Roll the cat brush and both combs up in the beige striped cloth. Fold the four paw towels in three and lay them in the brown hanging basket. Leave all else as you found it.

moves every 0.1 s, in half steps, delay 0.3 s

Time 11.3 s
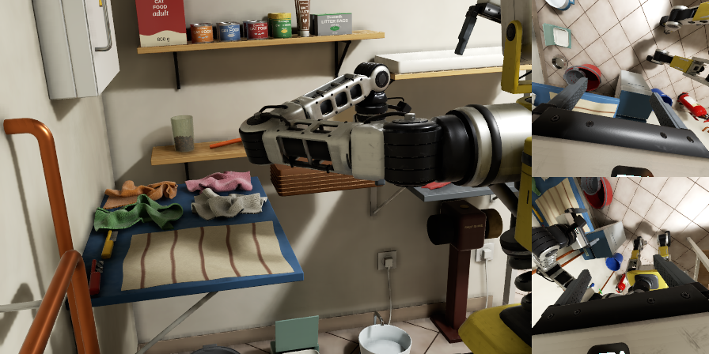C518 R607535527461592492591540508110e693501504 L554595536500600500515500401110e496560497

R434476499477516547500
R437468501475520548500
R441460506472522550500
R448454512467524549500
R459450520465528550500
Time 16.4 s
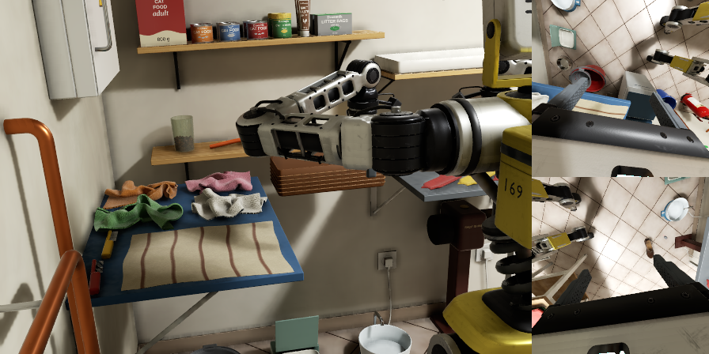C518 R630595565500600500484500599110e697560543 L551595552500600500516500401110e494560511

B567500501
B567500501
B566500501
B564500501
B559500500
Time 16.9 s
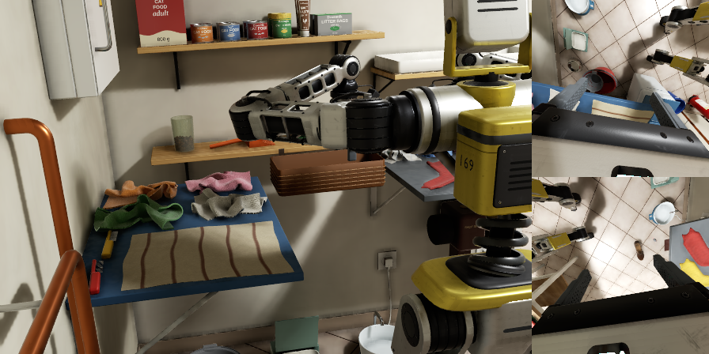C518 R624595600500600500484500599110e691560577 L545595587500600500516500401110e489560543

B552500500
B545500501
B536500501
B527500500
B517500500
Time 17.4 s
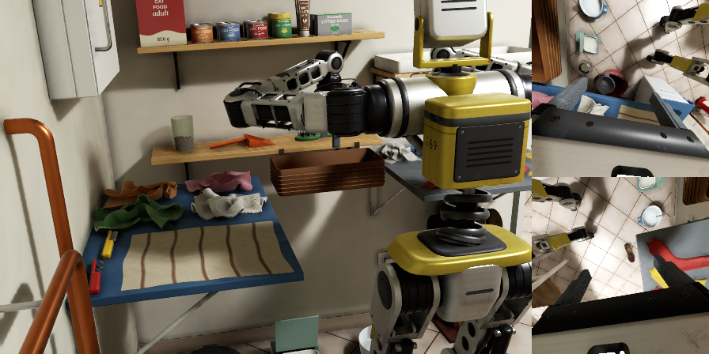C518 R619595631500600500483500599110e686560610 L540595618500600500516500401110e483560576

B507500501
B504500508
B510500521
R498500501 B519501536
R495502504 L495504504 B526501549
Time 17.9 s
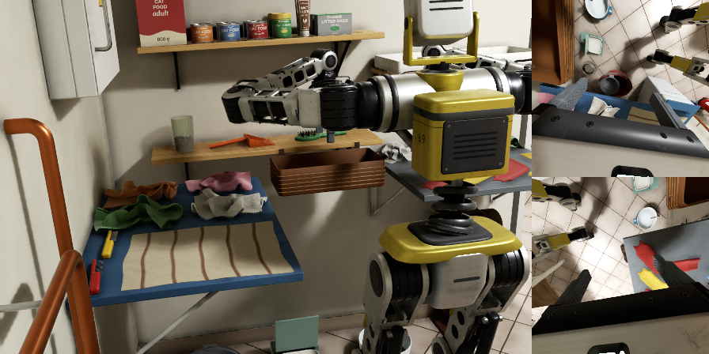C518 R616595642500600500483500599110e683560623 L537595628500600500517500401110e481560589

B532502559
B536502567
B538502572
L498500501 B538502573
R498500501 B537503571
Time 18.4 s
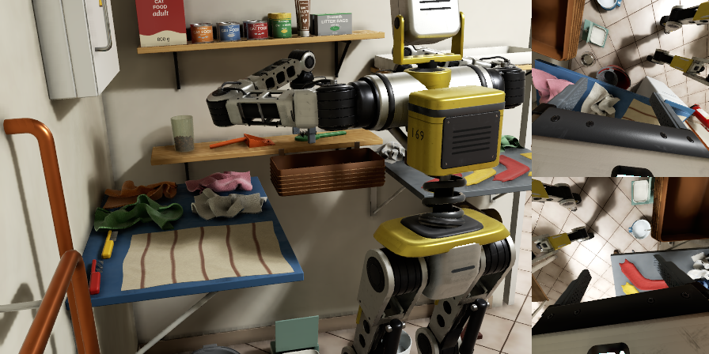C518 R595595656500600500467500594110e667560645 L520595629500600500533500406110e472560582

B535503566
B530502559
R502500499 L502500499 B524501548
B518500534
R504498498 B510500520
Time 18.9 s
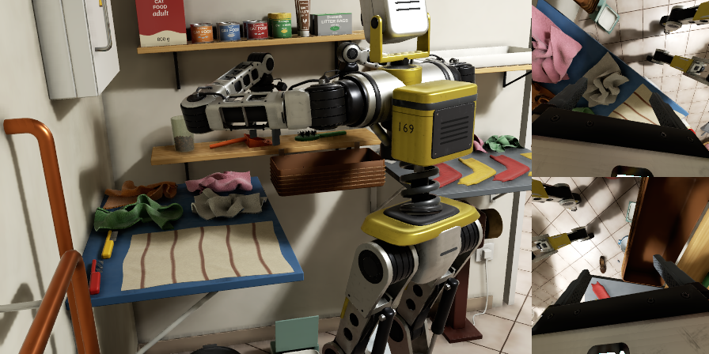C518 R557595671500600500443500582110e630560680 L491595626500600500556500417110e458560567

L503500501
R504498498 L503498501
R504500498500500500500
hold
hold
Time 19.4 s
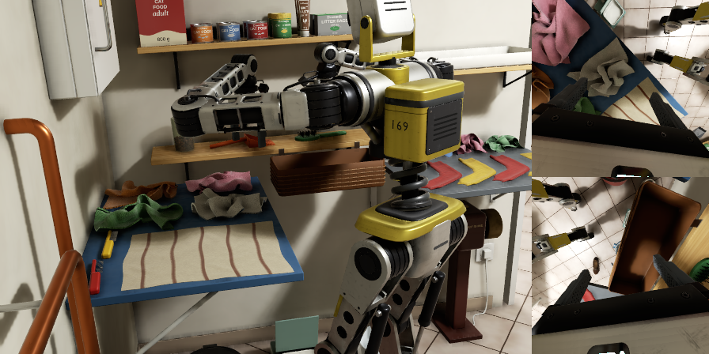C518 R544595674500600500436500577110e611560691 L483595623500600500564500423110e454560560

hold
hold
R509512535503506501493e524486500
R518524571506512504485e548490499
R525528585507516506500e551498497
R525530585507516506492
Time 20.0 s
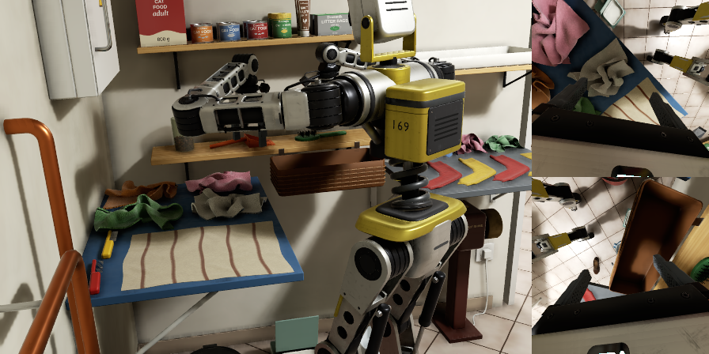C518 R545595674500600500436500577106e614559691 L483595623500600500564500423110e454560560

R523528586506516504500
R522528584508516503493
R524528584509516505500
R523526582507516506495
R518520575506512504500
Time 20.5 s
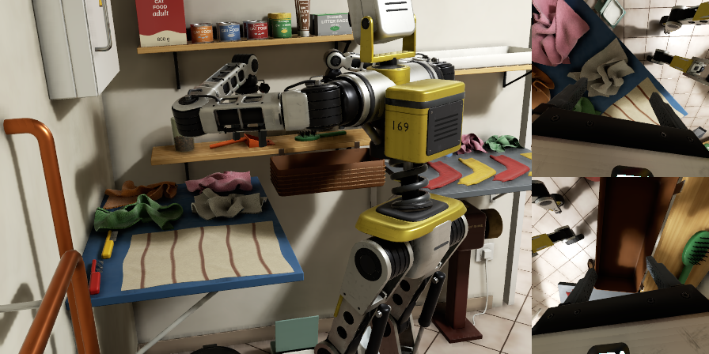C518 R550602695496600505447493585087e623560690 L483595623500600500564500423110e454561560

R511512565505508502495
R509508560504508500500
R507508560504508500495
R507508560503506501500
R509508560503506503495
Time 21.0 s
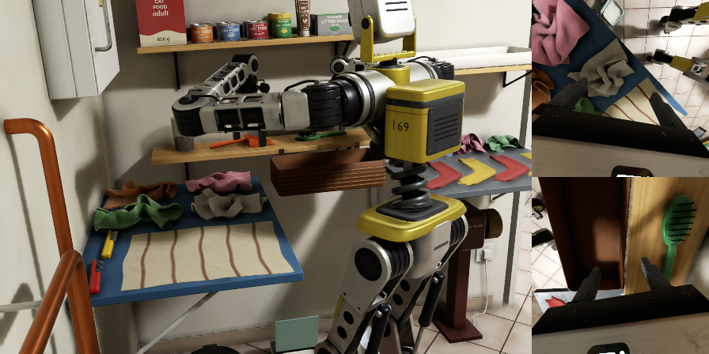C518 R556608716494599512458487590070e628562689 L483595623500600500564500423110e454561560

R509508560505506502500
R509508555504506500500
R505506535503504501500
hold
hold
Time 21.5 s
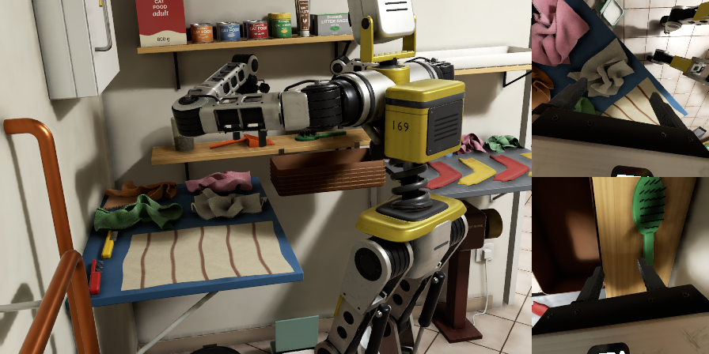C518 R558611732494599515464484592060e624563690 L483595623500600500564500423110e454561560

hold
R489506514497502499500
R476512526495504498497
R468516532495506498500
R470516531495506498500
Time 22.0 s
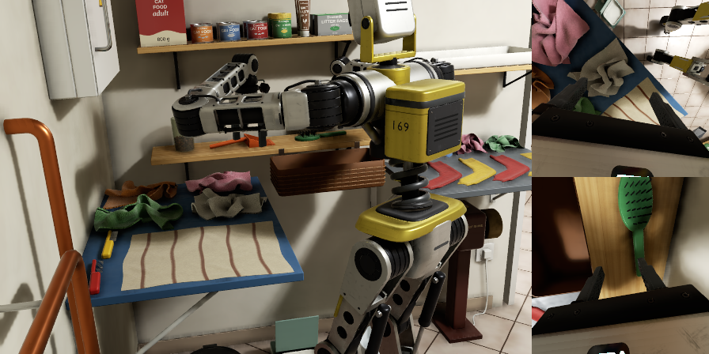C518 R558611737494599516466483592060e621563690 L483595623500600500564500423110e454561560

R470516531495504498500
R473518527495504498500
R482522519
R494526511500500500497
R501530506502500499497
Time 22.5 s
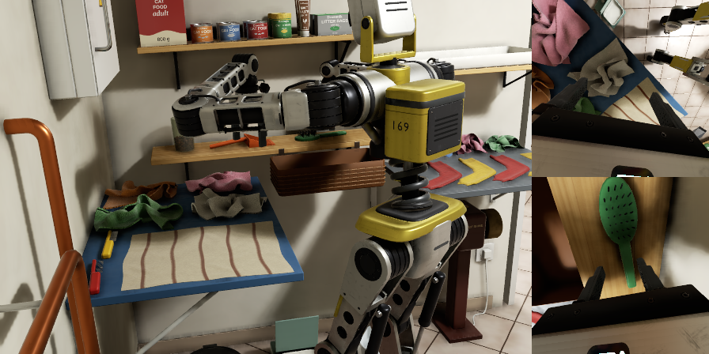C518 R550616745496599510470489595057e603564690 L483595623500600500564500423110e454561560

R500530504
R499524503
R501514502
R500508500
R500508500
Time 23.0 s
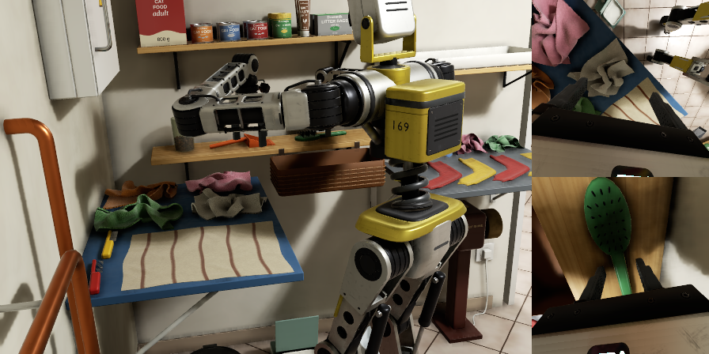C518 R549622747497599510470490595054e599566689 L483595623500600500564500423110e454561560

hold
hold
R500506500500500500489
R500504500500500500476
R500502500
hold
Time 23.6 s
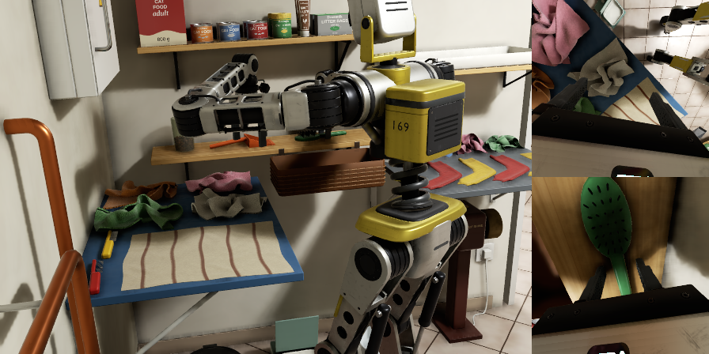C518 R549624748497599510471490595054e599567689 L483595623500600500564500423110e454561560

R500498500501500502490
R500498500
R500498500500500500500
hold
R500500500500500500490
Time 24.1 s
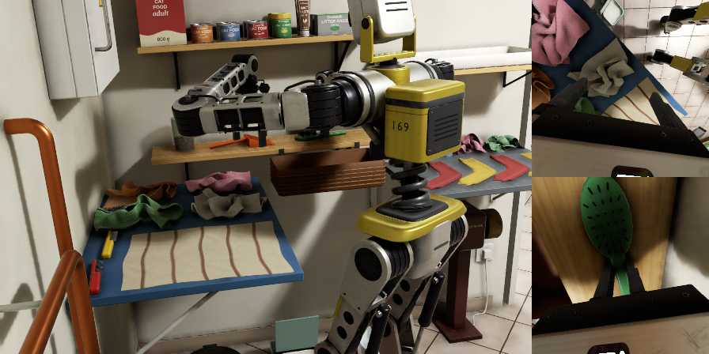C518 R549624747497599510471490595023e599567689 L483595623500600500564500423110e454561560

R500500500500500500490
R500500500500500500490
hold
hold
hold
R501486497e506486504
